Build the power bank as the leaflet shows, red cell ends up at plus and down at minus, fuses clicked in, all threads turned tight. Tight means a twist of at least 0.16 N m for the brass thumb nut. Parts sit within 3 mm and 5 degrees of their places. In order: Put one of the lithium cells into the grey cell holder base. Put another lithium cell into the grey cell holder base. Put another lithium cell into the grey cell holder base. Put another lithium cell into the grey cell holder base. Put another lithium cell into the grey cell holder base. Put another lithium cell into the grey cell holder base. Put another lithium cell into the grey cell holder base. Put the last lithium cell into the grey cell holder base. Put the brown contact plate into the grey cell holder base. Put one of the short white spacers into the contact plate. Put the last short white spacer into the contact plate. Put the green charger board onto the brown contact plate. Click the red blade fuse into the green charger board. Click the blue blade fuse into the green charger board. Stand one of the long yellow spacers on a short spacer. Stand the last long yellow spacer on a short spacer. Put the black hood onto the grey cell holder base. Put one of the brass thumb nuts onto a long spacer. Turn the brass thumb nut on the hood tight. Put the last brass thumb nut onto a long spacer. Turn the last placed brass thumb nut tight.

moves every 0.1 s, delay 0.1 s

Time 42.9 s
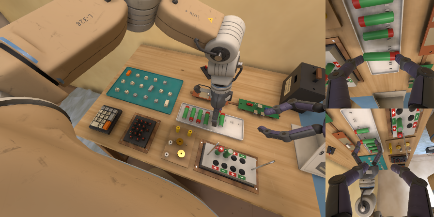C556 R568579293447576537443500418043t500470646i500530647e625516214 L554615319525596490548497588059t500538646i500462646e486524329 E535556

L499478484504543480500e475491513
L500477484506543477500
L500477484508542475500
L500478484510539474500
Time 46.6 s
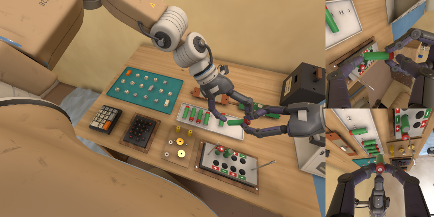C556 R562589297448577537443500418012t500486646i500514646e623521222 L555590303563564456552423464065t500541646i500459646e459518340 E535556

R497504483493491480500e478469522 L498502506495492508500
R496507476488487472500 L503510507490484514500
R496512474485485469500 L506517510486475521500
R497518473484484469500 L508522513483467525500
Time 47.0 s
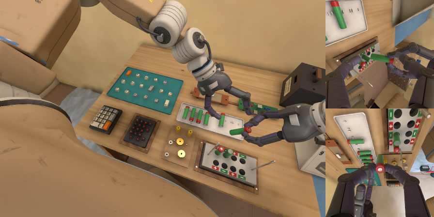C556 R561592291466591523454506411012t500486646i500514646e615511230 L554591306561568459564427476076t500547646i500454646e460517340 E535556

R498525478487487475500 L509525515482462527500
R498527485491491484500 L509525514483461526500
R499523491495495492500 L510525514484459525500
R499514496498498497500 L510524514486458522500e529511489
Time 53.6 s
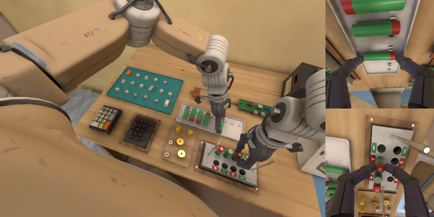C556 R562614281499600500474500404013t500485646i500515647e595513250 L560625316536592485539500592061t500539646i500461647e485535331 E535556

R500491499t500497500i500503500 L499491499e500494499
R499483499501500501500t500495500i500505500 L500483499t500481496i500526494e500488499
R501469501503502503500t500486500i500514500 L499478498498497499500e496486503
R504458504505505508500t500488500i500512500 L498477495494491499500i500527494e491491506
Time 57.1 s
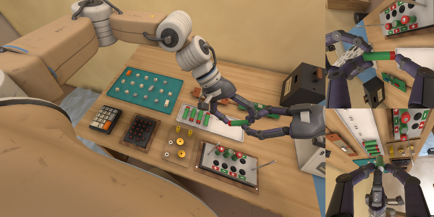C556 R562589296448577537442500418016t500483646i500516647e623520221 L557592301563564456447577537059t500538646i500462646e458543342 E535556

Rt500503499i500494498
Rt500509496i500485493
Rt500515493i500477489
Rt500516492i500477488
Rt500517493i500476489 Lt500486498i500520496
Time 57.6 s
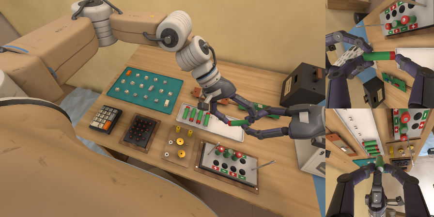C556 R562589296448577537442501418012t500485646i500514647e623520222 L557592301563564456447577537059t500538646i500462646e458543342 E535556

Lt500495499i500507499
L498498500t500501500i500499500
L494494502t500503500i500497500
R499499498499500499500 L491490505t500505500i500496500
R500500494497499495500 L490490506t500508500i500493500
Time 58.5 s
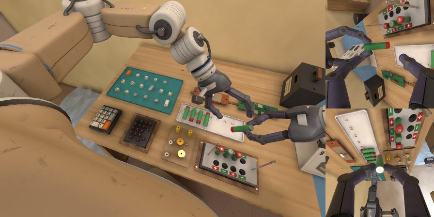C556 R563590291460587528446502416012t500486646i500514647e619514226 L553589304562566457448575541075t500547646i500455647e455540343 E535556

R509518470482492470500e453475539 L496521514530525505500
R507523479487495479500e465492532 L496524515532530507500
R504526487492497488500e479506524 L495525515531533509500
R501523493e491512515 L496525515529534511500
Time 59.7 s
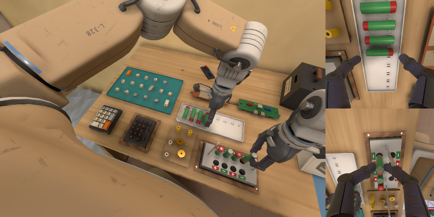C556 R568606278499600500458500409012t500486646i500514647e601508244 L547619322500600499536501593076t500547646i500454647e497525320 E535556

hold
hold
hold
R499501500499500499500t500514494i500478490 L499503499t500495500i500505500
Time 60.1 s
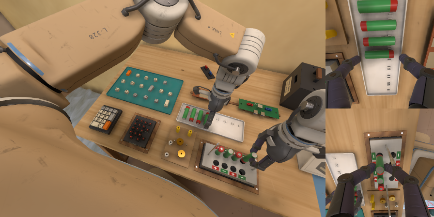C556 R569606278499600500458500409012t500486646i500514647e601508244 L547621322500600500536500593076t500547646i500454647e497526320 E535556

R499504500t500511495i500482492 L499507499
R499507500499500500500t500509496i500485494 L499507499t500495500i500505500
R499510500499500500500t500508497i500487495 L499504499t500495500i500505500
R500511499t500507497i500489496 L499502499t500495500i500505500
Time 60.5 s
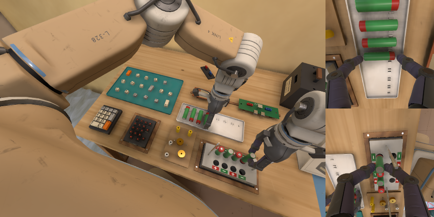C556 R569609278500600499458499409013t500485646i500514647e600509245 L547624322500600500536500593065t500541646i500459647e498528319 E535556

R499511499i500490496 Lt500495500i500505500e502500497
R499509499t500506498i500491497 L498500499t500498500
R499506499i500492497 Lt500496499i500507499
hold
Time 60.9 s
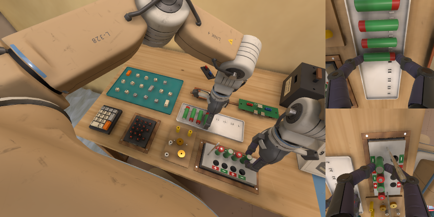C556 R569614278500600498458499409013t500484646i500514647e600513247 L547625322500600500536500593062t500539646i500461647e498528319 E535556

Rt500506498 Lt500495499i500507499
Ri500492497 Lt500495500
Rt500505498
hold
Ri500493497
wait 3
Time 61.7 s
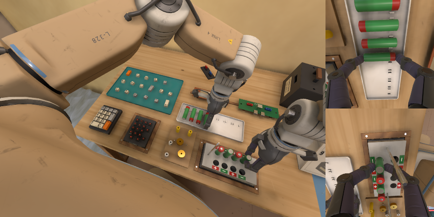C556 R569614278500600499458499409014t500484646i500515647e600513247 L547625322500600500536500593061t500539646i500462646e498528319 E535556

R500498499t500503499i500496499 Lt500491499i500513499
R500496499t500499500i500499500 L499498499t500485497i500522496
R499491500t500498500i500502500 L499490499t500482497i500526495
R499483500t500496500i500504500 L499481499500501500500t500481496i500526494
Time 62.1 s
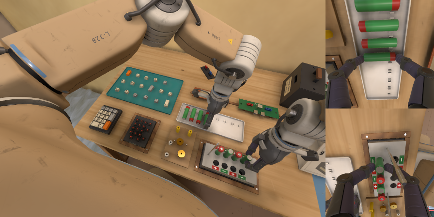C556 R569613278500600499458499409016t500483646i500515647e600513247 L547625321500600500536500593059t500538646i500462646e498528319 E535556

R499468501502501503500t500490500i500511500 L499475498499506498500i500526494
R499455505505502508500t500488500i500513500 L500474494497513495500
R501449512511505517500 L503476490495524489500
R501452518516507525500 L505479487493534484500
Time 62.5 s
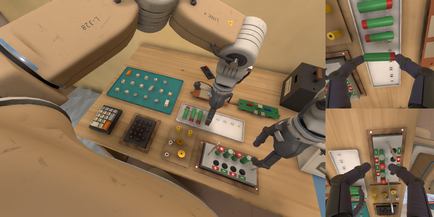C556 R569599280492600504456500410037t500472646i500526647e603506241 L548615320505600497548500588059t500538646i500463646e495522321 E535556

R502455522519508531500e546515445 L506479484494542479500
R502462522518508532500e539525451 L506478483497544476500
R502473518514507525500 L506478482500543474500
R502483512510504516500 L506478483502542472500e469498517
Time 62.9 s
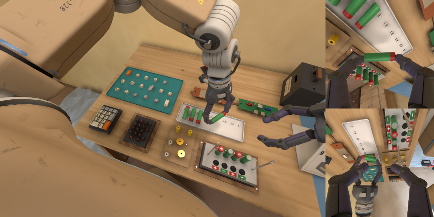C556 R569581290455584530445501416043t500470646i500530647e621510220 L551606313529594481587483547059t500538646i500463646e481516330 E535556

R500491506505502508500 L505479483504540470500e471501515
L505479483507538468500
L505479483509535467500
L505481485510531468500
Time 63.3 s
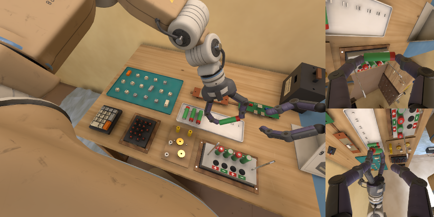C556 R569578293448577537443500418043t500470646i500530647e625515214 L555598305551579465582443492059t500538646i500463646e469516336 E535556

L504485489509523475500
L502490492506515483500
L501494495503507491500
hold
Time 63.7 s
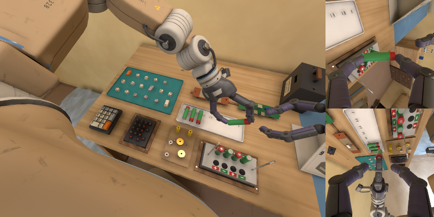C556 R569579292448577537443500418043t500470646i500530647e625515214 L557592301563565456554424464059t500538646i500463646e463520340 E535556

hold
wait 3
R498499499 L499500500
hold
R498499499
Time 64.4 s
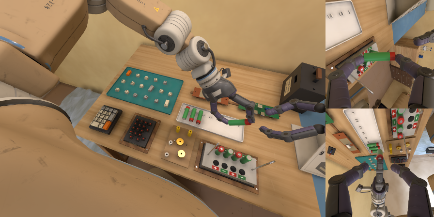C556 R569579292448577537443500418043t500470646i500530647e625515214 L557592301563564456553423464059t500538646i500463646e462521340 E535556

hold
hold
R498502501t500505500i500494500
R496507502
R493511504t500505500i500494500
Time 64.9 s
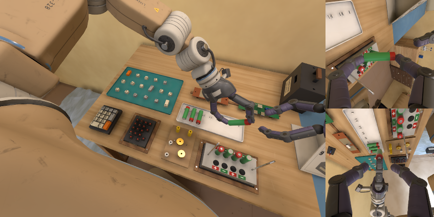C556 R569579293448577537443500418041t500471646i500529647e625516214 L557592301563564456553423464059t500538646i500463646e462521340 E535556

R491514506t500505500i500494500
R489515507t500505500i500494500
R488515507t500505500i500494500
R490512505t500505500i500494500
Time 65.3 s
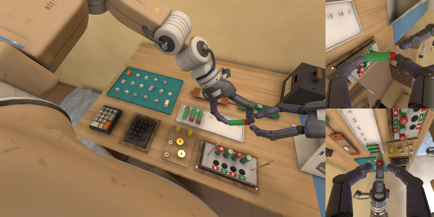C556 R565585295447577536443500418026t500478646i500521647e624519219 L557592301563564456553423464059t500538646i500463646e462521340 E535556

R493507503t500505500i500494500
R496503501t500505500i500494500
Rt500501500i500498499
Rt500506498i500490496
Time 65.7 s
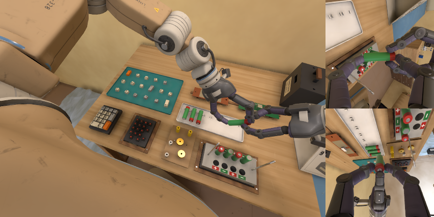C556 R563589297448577537443500418015t500483646i500515647e623521222 L557592301563564456553423464059t500538646i500462646e462521340 E535556

Rt500512495i500481491
Rt500516492i500476488
hold
Rt500516493i500476489 Lt500486498i500520496
L498499499t500495499i500507499
L497497500t500501500i500499500
Rt500513495i500479491 L494494503t500503500i500497500
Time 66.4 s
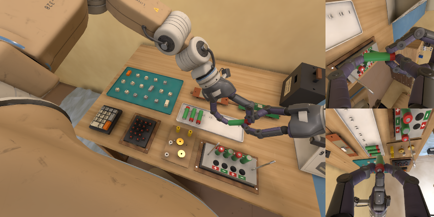C556 R562589297448577537443500418012t500485645i500514646e623521222 L557592301563564456553423464060t500539646i500462646e462521340 E535556

R499499499499500500500t500508497i500486495 L491490505t500505500i500495500
R497499496496503499500t500506498i500489496 L490490506t500507500i500493500
R492500492491508497500 L491492505499499502500
R485501485484515494500 L492499505497494508500i500497500
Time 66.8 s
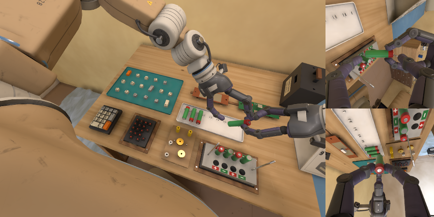C556 R562589296449579535440497420013t500484646i500514647e623520223 L553589303563564456553423464072t500545646i500456646e458519340 E535556

R480502479477522491500t500508497i500487495 L494506506495488514500
R476503475474528487500t500510496i500485494e462469537 L493512510492480522500
R475505474474532485500t500512496i500483493e451470542 L491516513490473528500e519489492
R475511473477533483500t500513494i500480491 L490518515490468531500
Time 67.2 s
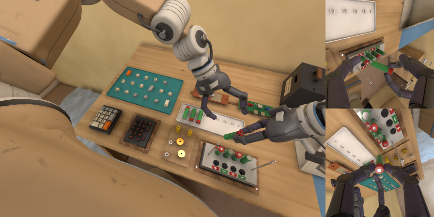C556 R554591287472594520416486447013t500484646i500514647e613511233 L551593307555575462576437485076t500547646i500454646e460516339 E535556

R477517475480531483500t500515494i500478490 L490519515492465530500
R482524481486524486500t500516493i500476489 L491520514495463529500
R488527487491517490500 L491520514497461528500
R494523492 L491520514499460526500
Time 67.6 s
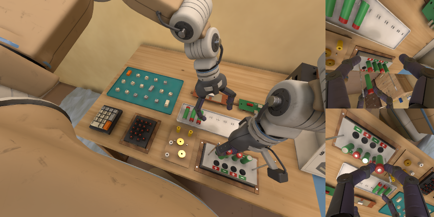C556 R547600278498600502401498486012t500485646i500514646e592507249 L546602314535591476590475535076t500547646i500454646e470513335 E535556

R498514496499503499500t500511496i500483493 L491519514502460524500
R500506498t500507498i500489496 L491519513505459522500
L492520512506461520500e535509479
L493522510506469515500e530514482
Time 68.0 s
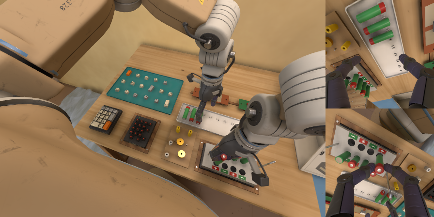C556 R546606277500600499400500492013t500484646i500514647e587511254 L542611321511599492559499580076t500547646i500454646e482516330 E535556

Rt500508497 L495522507506479509500
R499499499 L497519503504488505500
L499514500
L499507499
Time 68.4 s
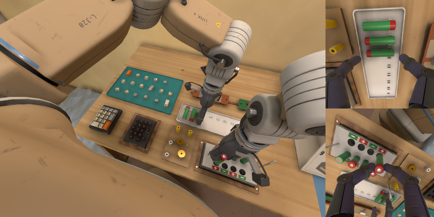C556 R546606277500600500400500491013t500484646i500514647e587511254 L540620324500600500536500593076t500547646i500454646e491521324 E535556

hold
hold
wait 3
R501498499 L500498499
hold
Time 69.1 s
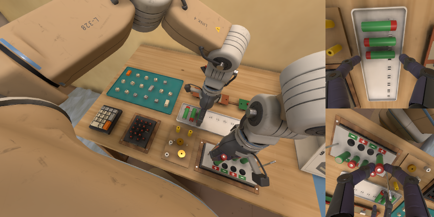C556 R546606277500600500400500491013t500484646i500514647e587512254 L540621324500600500536500593076t500547646i500454646e492523324 E535556

hold
hold
R499501499t500506497i500492497 L499504499t500494500i500505500
R499504498t500505498i500493498 L499508499
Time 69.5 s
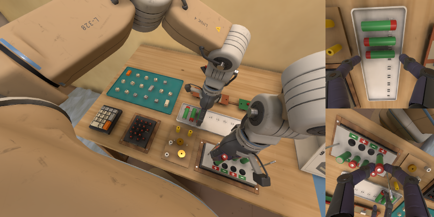C556 R546606277500600500400500491013t500484646i500514647e588511254 L540621324500600500536500593075t500546646i500454646e492523324 E535556

R499508498501500499500i500494498 L500507500t500495500i500505500
R500510499t500504498i500495498 L500504500t500495500i500505500
R500511499 L500502499t500495500i500505500
R500511499t500504499 Lt500499500i500505500
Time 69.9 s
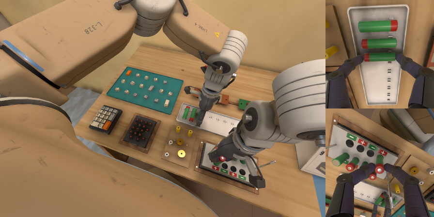C556 R546610276501600500400501491014t500484646i500515647e587514255 L540624324500600500536500593063t500539646i500460646e493525324 E535556

R500509499 Lt500498500
R500506499 Lt500496500i500507500
L499499499
Lt500495499i500507499
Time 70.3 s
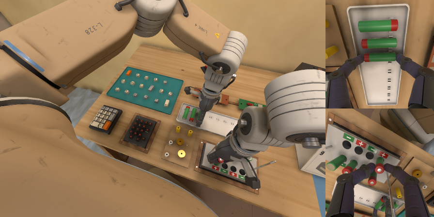C556 R546614276501600500400501491014t500484646i500515647e587517256 L540625324500600500536500593061t500539646i500461647e493525324 E535556

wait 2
Rt500502499i500497499 Lt500491499i500513498
R499496499t500500501i500499500 L499498499t500485498i500522496
R499490499t500498500i500502500e500493498 L499490499t500482497i500526495
R500484499500499501500t500496500i500504500e502487495 L500481498t500481496i500526494
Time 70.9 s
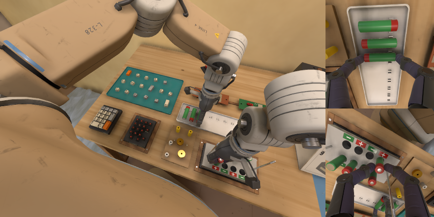C556 R546613276501600500400501491015t500483647i500515647e587517256 L540625324500600500536500593060t500538646i500462646e493525324 E535556

R503475500502496503500t500490499i500511499 L501473496499505497500i500526494
R508469503504492505500t500488500i500513500 L502472493497513494500
R517466510509483510500i500510500 L506473489495525489500t500482497
R526468515514474515500t500496500 L510479484494535484500
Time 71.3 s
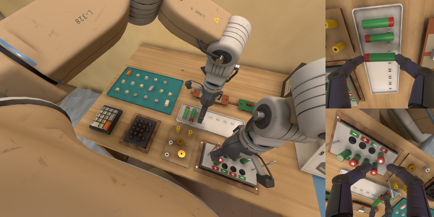C556 R548604277497600503401497485034t500474646i500524647e591510251 L541616323504600498544500590059t500538646i500462646e489519326 E535556

R532466518520468517500 L513480482495541480500
R535464519525466517500 L513479480497544477500
R533465519527468514500 L512479480499543474500e472496514
R531467518527472512500 L512479480502542472500
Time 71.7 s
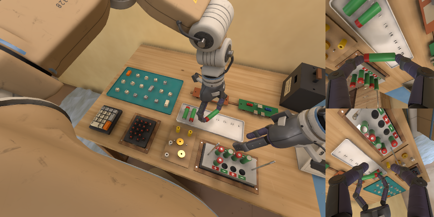C556 R559590285469592522419486444043t500470646i500529647e615510230 L546607316526595483584487553059t500538646i500462646e478515332 E535556

R523475514522479508500 L511479480505540470500
R514484508515487504500 L512480481507537469500
R505492504508494502500 L511481481509535467500
L510483483510531468500
